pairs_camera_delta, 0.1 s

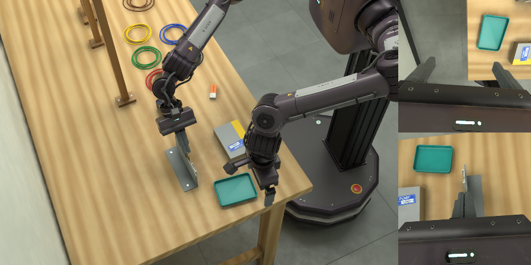R -41 51 1497, 30 89 33, -91 37 -19, 0. L 161 135 1297, 6 56 83, -30 -78 55, 110. Camera 1363, -6 -56 -83

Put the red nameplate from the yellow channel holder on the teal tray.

R: position x=-3 y=-18 z=-25 rotation rx=-0.1 ry=-0.1 rz=+0.1 | L: position x=+0 y=-1 z=+0 rotation rx=-0.1 ry=+0.0 rz=+0.0
